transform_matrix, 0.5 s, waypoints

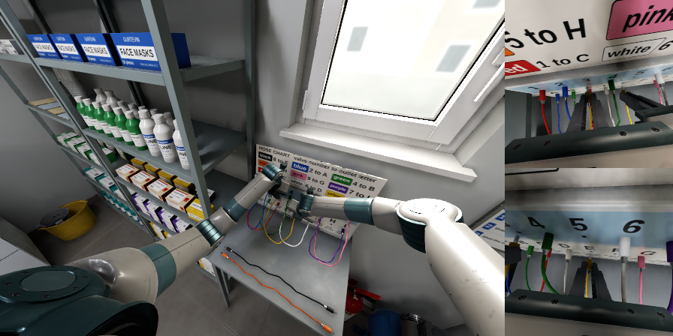R 740 21 914, 45 13 -89, -13 -97 -21, 12. L 756 138 1003, 42 -6 -91, -13 -99 0, 12. Base. Camera 138 33 1672, 73 29 -62, 37 -93 0
right matrix: 0.886 -0.129 0.446 0.740 -0.206 -0.970 0.129 0.021 0.416 -0.206 -0.886 0.914; gripper: 0.012
left matrix: 0.900 -0.131 0.416 0.756 -0.118 -0.991 -0.055 0.138 0.420 0.001 -0.908 1.003; gripper: 0.012
base: 0.000 0.000 0.000

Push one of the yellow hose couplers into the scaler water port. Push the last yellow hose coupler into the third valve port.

right matrix: 0.886 -0.133 0.444 0.744 -0.209 -0.970 0.125 0.019 0.414 -0.204 -0.887 0.915; gripper: 0.000
left matrix: 0.898 -0.129 0.420 0.760 -0.117 -0.992 -0.055 0.136 0.423 0.001 -0.906 1.005; gripper: 0.000
